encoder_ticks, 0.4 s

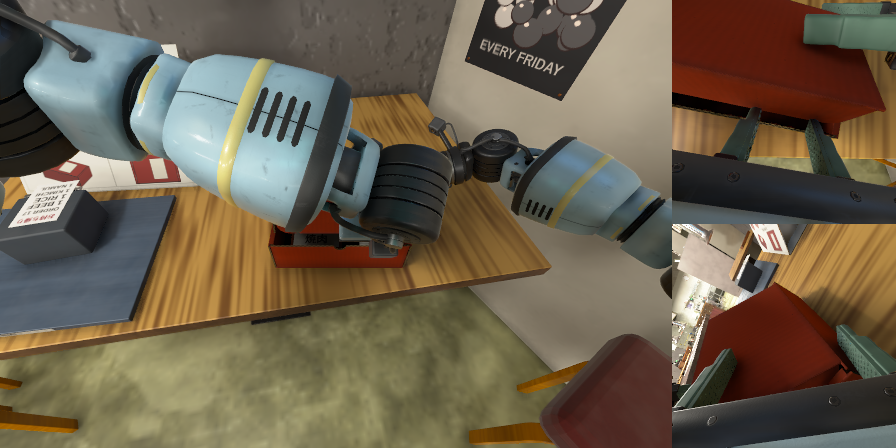R joints 106 36 -81 71 -32 55 -41, 625 -82 99, 0 94 -33, 72 -23 -66, 110. L joints 142 1 -107 103 -106 77 105, 498 -59 107, 48 1 -88, 0 -100 -1, 50. Torso joints 290. Base. Head 0 50. Camera 225 0 457, 64 0 -77, 0 -100 0
3255,2459,1126,2852,1684,2679,1585,110,3659,2065,828,3225,846,2921,3247,50,290,0,0,2048,2048,2618

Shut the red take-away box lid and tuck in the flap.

3236,2471,1148,2878,1656,2669,1486,110,3632,2075,838,3171,929,2903,3163,50,289,0,0,2048,2048,2618
